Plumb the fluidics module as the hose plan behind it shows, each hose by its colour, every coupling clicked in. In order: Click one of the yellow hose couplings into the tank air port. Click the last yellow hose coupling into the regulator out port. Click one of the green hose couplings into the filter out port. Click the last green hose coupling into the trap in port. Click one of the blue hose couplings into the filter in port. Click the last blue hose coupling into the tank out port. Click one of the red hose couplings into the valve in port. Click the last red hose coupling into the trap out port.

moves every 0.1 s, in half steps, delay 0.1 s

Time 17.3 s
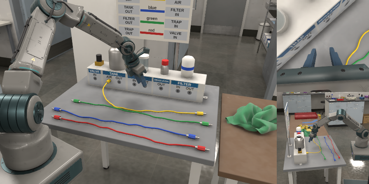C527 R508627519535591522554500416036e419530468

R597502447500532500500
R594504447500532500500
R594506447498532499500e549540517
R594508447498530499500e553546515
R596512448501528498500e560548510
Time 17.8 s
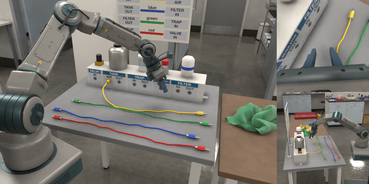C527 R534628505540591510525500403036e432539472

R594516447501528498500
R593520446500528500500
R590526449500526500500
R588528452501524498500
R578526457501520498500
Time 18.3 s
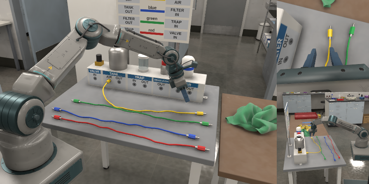C527 R559634491542591500500500400036e451553473

R557520468500514500500
R537514479500510500500
R518506489
R505502497
hold
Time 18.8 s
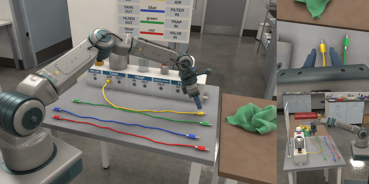C527 R571638484542591496489500401036e463562470

hold
hold
hold
R499498502
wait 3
R503512500
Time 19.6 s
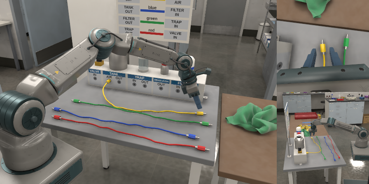C527 R571638484542591496490500401036e463562470

R504528501
R507540501e508532507
R510542501e507532504
R507536501
R506528500
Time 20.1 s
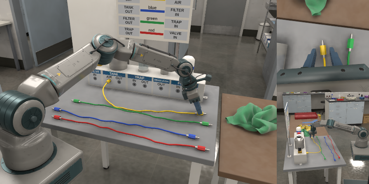C527 R572646485542591496490500401036e465567471

hold
R500504500
hold
R500500500500498500464
hold
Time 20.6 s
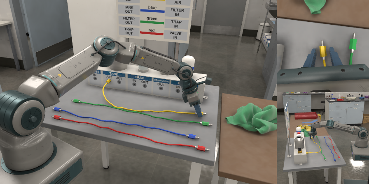C527 R573649485542591496490500401034e466569470

hold
hold
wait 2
R496482502500496500500
R492464503500488500500
R482448508500478500500
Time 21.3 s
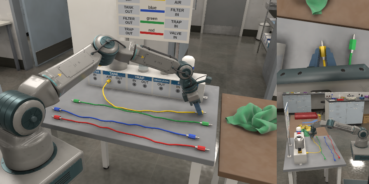C527 R572647485542591497493500400016e466568470

R473444513500470500500
R461450517500466500500
R453462520500464500500
R449476522500464500500
R445486523499464502500e472448486
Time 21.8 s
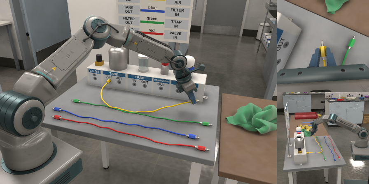C527 R563634489541590510523500403016e459551467

R442496524499464502500e476454485
R441502525500462500500e482454479
R441502522502462501500e484456476
R438502523500464503500e488460474
R439504524499464502500e491464474
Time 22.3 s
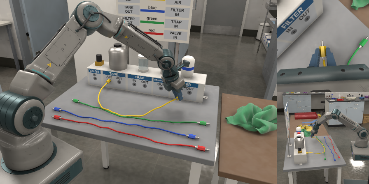C527 R545634496534591524557500418016e453535460

R442506526500464500500e496470475
R444506531502462501500e499476477
R445506532502462501500
R451508537500464500500
R459508544500464500500
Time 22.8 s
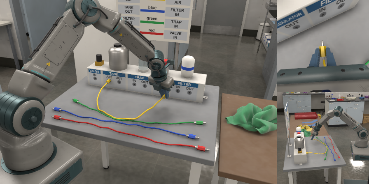C527 R532635503525591534580500440016e452530456

R471512552499464502500
R484512555500468500500
R492512549502476501500
R497508537502484501500
R500502518
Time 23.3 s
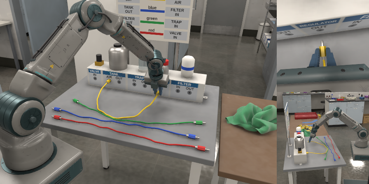C527 R526638517514591539594500465016e455533457

R500500506
hold
hold
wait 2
R503500505
R508500512497500500500
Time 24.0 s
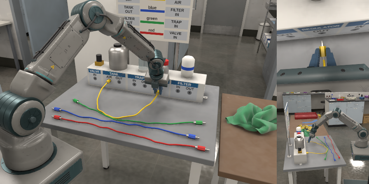C527 R526639518514591540594500466016e456535458

R508500518
R508500518
R507500517
R507498517
R505498518
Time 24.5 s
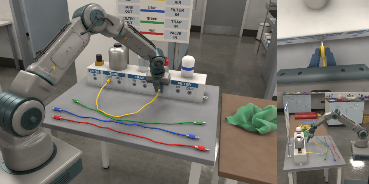C527 R528639522514591539594500466016e457538461

R505500518
R508500521
R509500524
R508500521
R509500524
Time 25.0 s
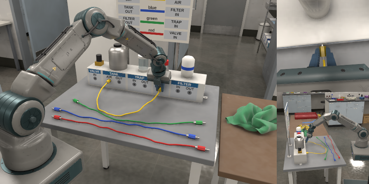C527 R529638525513592538594500466016e457542463

R508500521
R507500514
R503500505
R500500497
hold
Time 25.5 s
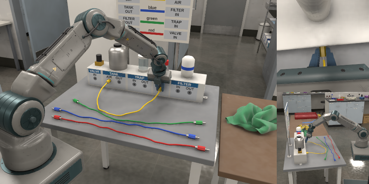C527 R530639526513592538594500467016e457542463

hold
R498500499
R500500497
R500500497500500500520
R501500498
hold
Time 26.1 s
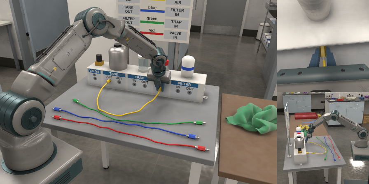C527 R530639526514591539594500466028e457541462

R502500501
R500496500
R499484492500504500500
R499472483500512500500e479476497
R504462469500522500500e473470495
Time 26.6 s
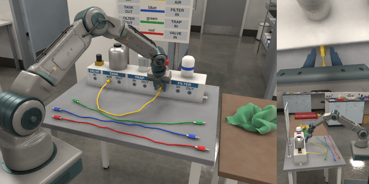C527 R530637526514591538594500465036e457540462

R510460458500528500500e471466491
R519466448500532500500e477472490
R528476444500534500500
R532486443500536500500
R534492442500536500500
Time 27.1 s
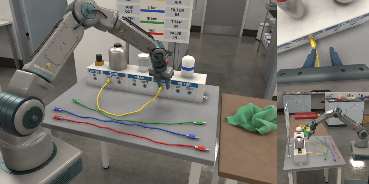C527 R534628514524591534581500442036e450533460

R537496442500536500500
R537498442498536499500
R537500442498536499500
R537500442500536500500
R539502441500538500500e501516514
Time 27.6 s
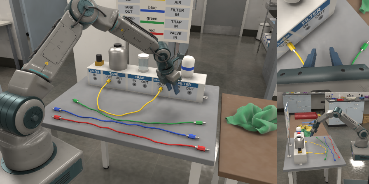C527 R543627498534591524557500418036e450532460

R539504441498538499500e501520517
R537508442498536499500e507522514
R537512439500536500500e511524512
R538516438501536498500e516528512
R540522439500534500500
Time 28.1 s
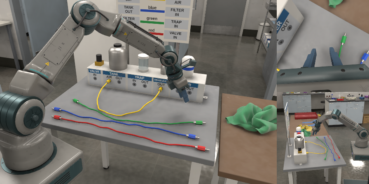C527 R554629482540591511526500403036e452538463

R539530441498534499500
R537534445498530499500
R527530460500522500500
R518520470500516500500
R509510487
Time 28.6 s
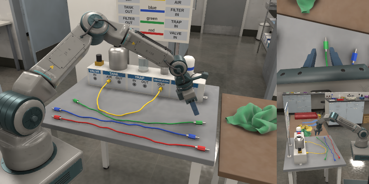C527 R563637467542591499497500400036e459547465

hold
R500500500
hold
R500502500
R503512500
R508526499500502500500
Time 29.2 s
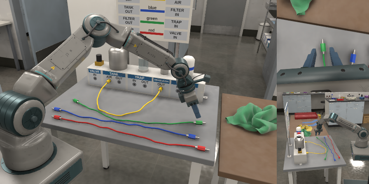C527 R565638466542591497494500400036e460549466

R511538499
R511544499
R508538499
R504528498
R501514498
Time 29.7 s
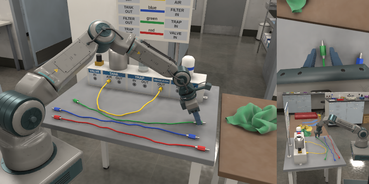C527 R567647466542591497493500400036e464555466

hold
hold
R500500500500500500464
hold
hold
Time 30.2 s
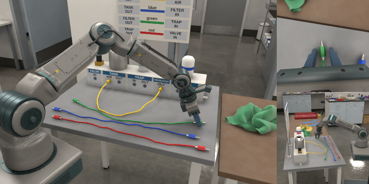C527 R567649465542591497493500400018e465555466

hold
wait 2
R499486502500494500500e496492499
R499472504500488500500
R496458507500478500500
R495452512500472500500
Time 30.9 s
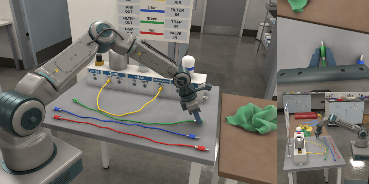C527 R567647466542591499498500400016e464553465

R494452516500468500500
R493460523502464501500
R491470529502464501500
R491480532500464500500
R490488536500464500500
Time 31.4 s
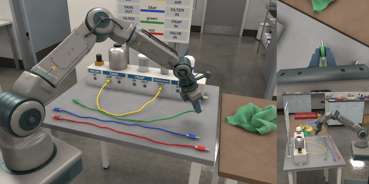C527 R566635471540591512528500404016e464541457

R490494539500464500500
R488500540502464501500
R487504542502464501500e511498488
R489506543500462500500e512504492
R490508545500464500500e515508492
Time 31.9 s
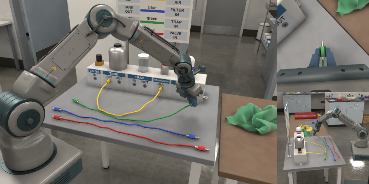C527 R562634482534591525559500419016e467538452

R492506546501464498500e518510492
R493506547503464500500
R496508550502464501500
R501512551500464500500
R503512551500466500500
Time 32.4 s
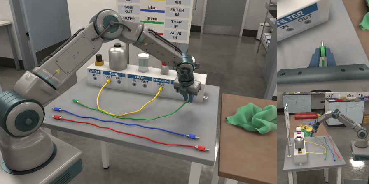C527 R560636494524591535583500443016e472542451

R506510545500470500500
R507508535500478500500
R503504524501484498500
R501502511
R500500503
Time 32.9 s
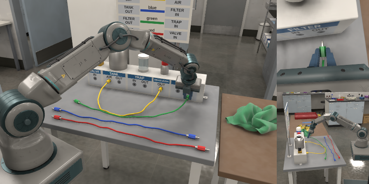C527 R561639505515591539594500466016e478551451

hold
hold
hold
R505498507
R508498515499500502500
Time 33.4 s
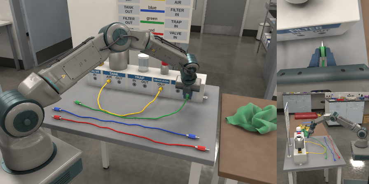C527 R562639506515591540594500466016e478552451

R508500518
R505500518
R505500515
R507500517
R508500518
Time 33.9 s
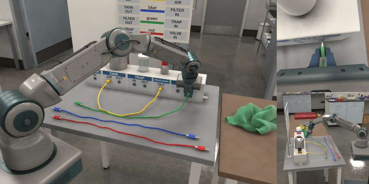C527 R564639510514591539594500466016e479556453

R505500518
R506500521
R509500524
R507500522
R509500524
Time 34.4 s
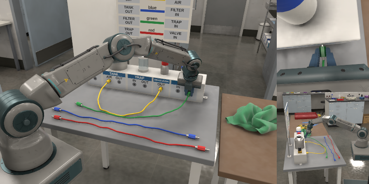C527 R565638513513592538594501466016e481562454

R510500522
R507500514
R503500505
R500500500
R498500499
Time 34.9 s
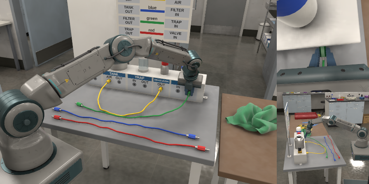C527 R565639514513591539594500466016e481563454

R498500499
hold
R498500499
R498500499500500500520
R500500500
hold
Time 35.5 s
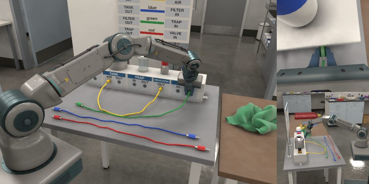C527 R565639514514591539594500466032e480561454

hold
R500496497
R494482492500496500500
R483468485500490500500
R456458480500482500500e471436493
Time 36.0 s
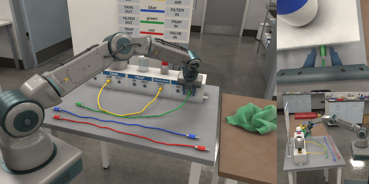C527 R565637513514591539594500467036e480559453

R425456479500476500500
R398464485500470500500
R387478489502466501500
R385490492499466502500
R383496494499466502500
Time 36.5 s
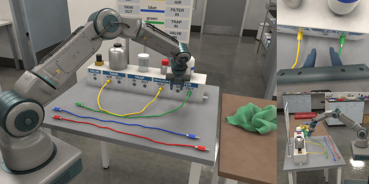C527 R544628509505590542599499490036e469538449

R384498496499466502500
R385498495499468502500e454454486
R384500496500468500500e454458489
R382500495500468500500
R385500495499466502500
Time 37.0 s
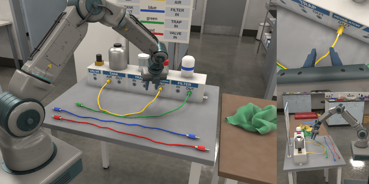C527 R513627507492591541598499520036e457523445

R386500493499466502500
R385500495499468502500
R386502493500470503500
R388506495502470501500
R388508495500470500500
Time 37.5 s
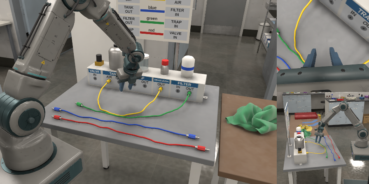C527 R482627506480591537587500549036e447515440

R386512496499470502500
R386516496499470502500e466490505
R392520496500472500500
R392524496500476500500
R398526498500478500500
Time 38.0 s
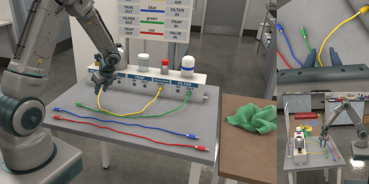C527 R451631505470591530571500571036e438511440

R408528499500480500500
R430522498499484502500
R454514497499490502500
R479506500
R493502499500498500500
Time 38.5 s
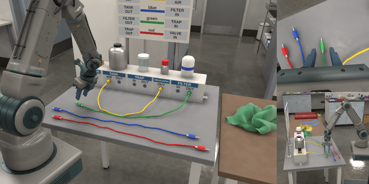C527 R429638505466591525558500581036e434512443

hold
hold
hold
hold
R497514503
R495528506
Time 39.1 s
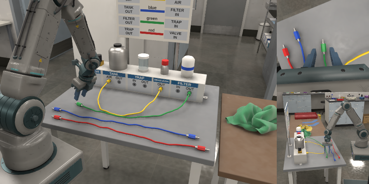C527 R428639505465591524558500582036e435513444

R493538508500498500500
R492542506
R495538506e513524527
R497528503
R499514502
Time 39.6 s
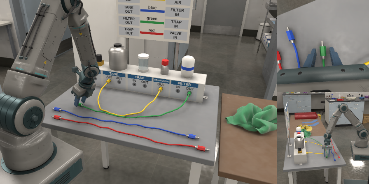C527 R427648507465591524557500582036e438518450

hold
hold
R500500500500500500464
hold
hold
hold
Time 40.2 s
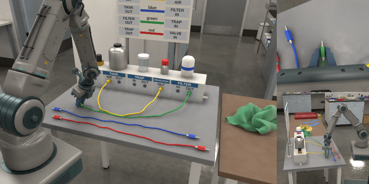C527 R427649507465591524557500582017e439519451

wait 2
R504482498500504500500
R508464499500510500500
R520448502500520500500
R533442505500528500500
R546450508500534500500
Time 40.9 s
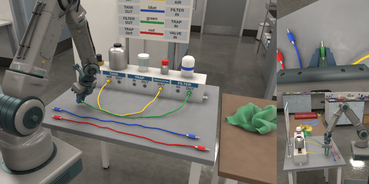C527 R429643507467591527563500577016e436515447

R553464512500536500500
R561478516500536500500
R565486517500538500500
R568494517500538500500
R569500518498536499500
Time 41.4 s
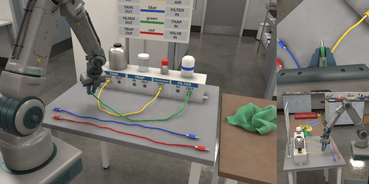C527 R444633510478591536585500552016e434510441

R571504517498536499500
R569504518501536498500e504512517
R571506517501538498500
R571506519500538500500
R571506522500536500500
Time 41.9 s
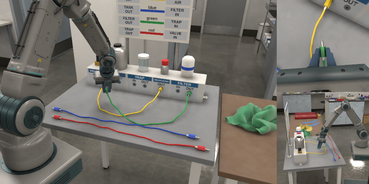C527 R463634515491591541598500520016e436513444

R571506522498536499500
R568506525500536497500
R565508533501536498500
R562512541500536500500
R555514546500532500500
